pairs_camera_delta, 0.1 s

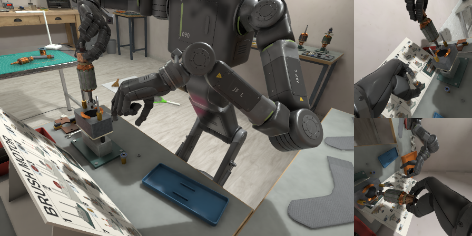R -243 -166 562, -41 90 -13, 85 32 -43, 25, tips 15 25 125, 23 66 125, 6 65 125, -10 42 56, -22 42 51. L -123 1 531, -36 83 43, 91 21 35, 25, tips 15 -19 124, 15 -75 126, 6 -43 74, -10 -40 66, -21 -39 60. Base. Camera 1303, 6 -85 -52

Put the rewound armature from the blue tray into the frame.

R: position x=-1 y=+17 z=+12 rotation rx=+0.1 ry=+0.0 rz=+0.0 grip=-15 thumb thumb_x=+1 thumb_y=+28 thumb_z=-9 index index_x=-2 index_y=-17 index_z=-6 middle middle_x=-1 middle_y=-12 middle_z=-5 ring ring_x=+0 ring_y=+0 ring_z=+0 little little_x=+0 little_y=+0 little_z=+0 | L: grip=+1 thumb thumb_x=+0 thumb_y=+0 thumb_z=+0 index index_x=+0 index_y=+0 index_z=+0 middle middle_x=+0 middle_y=+0 middle_z=+0 ring ring_x=+0 ring_y=+0 ring_z=+0 little little_x=+0 little_y=+0 little_z=+0 | base forward=+0 left=+0 turn_left=+0.0
